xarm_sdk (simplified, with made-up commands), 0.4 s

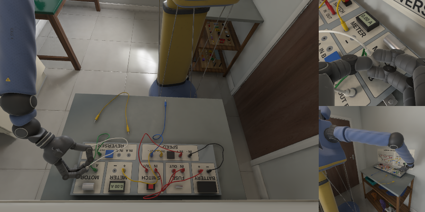R 792 -695 74, 51 57 -65, 64 -75 -16, 0, tips 0 -11 159, 15 11 161, -15 3 158. Base. Camera 961 -482 793, -49 17 -86, 21 97 8
arm.set_servo_cartesian([791.6, -695.1, 74.4, -166.3, -48.0, 30.0])
arm.set_gripper_position(0)
arm.move_thumb(0.0, -10.6, 159.1)
arm.move_index(15.2, 11.2, 160.7)
arm.move_middle(-15.2, 2.9, 158.0)
base.move(0.0, 0.0, 0.0)

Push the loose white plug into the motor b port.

arm.set_servo_cartesian([787.8, -692.6, 61.4, -166.2, -48.0, 30.0])
arm.move_thumb(0.0, -2.5, 153.9)
arm.move_index(15.2, 3.2, 156.7)
arm.move_middle(-15.2, 0.8, 156.8)
